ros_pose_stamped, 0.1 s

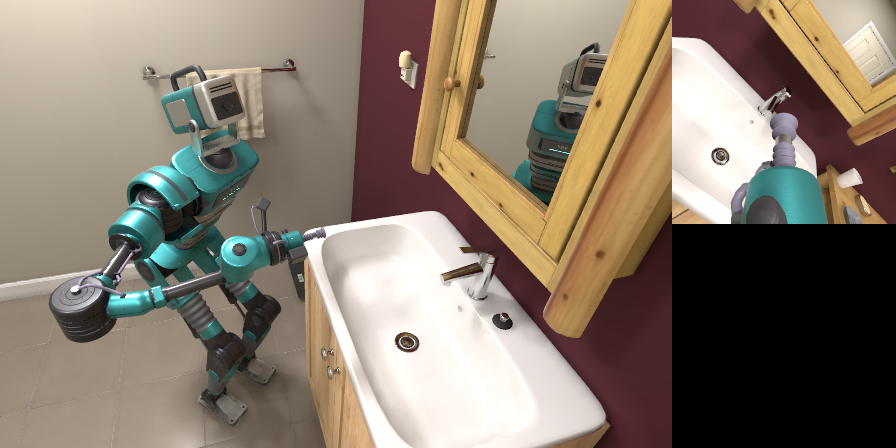R 468 -112 1090, 54 84 -1, 42 -26 87, 40. Camera 818 -727 1645, -37 71 -60, 88 48 3
pose: {position: {x: 0.4679, y: -0.1117, z: 1.0904}, orientation: {x: 0.369, y: 0.608, z: 0.703, w: 0.019}}
gripper: {position: 0.0400}

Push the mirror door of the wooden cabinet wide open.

pose: {position: {x: 0.4636, y: -0.0840, z: 1.0644}, orientation: {x: 0.449, y: 0.592, z: 0.667, w: -0.053}}
